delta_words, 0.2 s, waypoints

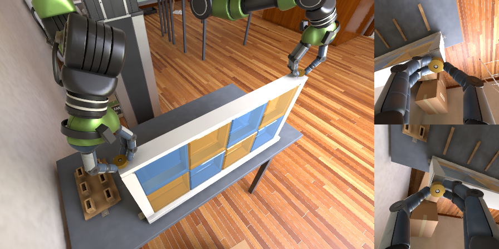R -161 354 219, 8 100 3, 55 -7 83, 22, tips 0 -20 146, 12 19 147, -12 19 147. L 367 354 553, -7 100 -6, 99 7 10, 22, tips 0 20 146, 12 -18 147, -12 -19 147. Base. Camera 706, -2 74 67, 100 3 0

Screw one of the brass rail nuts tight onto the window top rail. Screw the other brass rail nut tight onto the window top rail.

R right 0 tipaway 0 close 17t500516492i500487494m500487494 L right 0 close 17t500483492i500513494m500514494 B500500500
